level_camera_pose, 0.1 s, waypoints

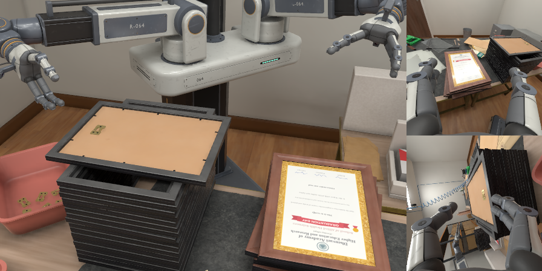R -341 411 802, 70 31 -64, -23 95 20, 62, tips 0 -40 145, 12 39 147, -12 39 147. L 370 367 865, -56 33 -76, -82 -9 57, 126, tips 0 75 145, 12 -74 147, -12 -74 147. Camera 730, 0 56 83, 100 1 0
R415603450570531436477595520062t500500500i500500500m500500500 L593592466444533424418491557126t500500500i500500500m500500500

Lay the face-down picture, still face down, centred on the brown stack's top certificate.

R415609450570531436477595520062 L592598466
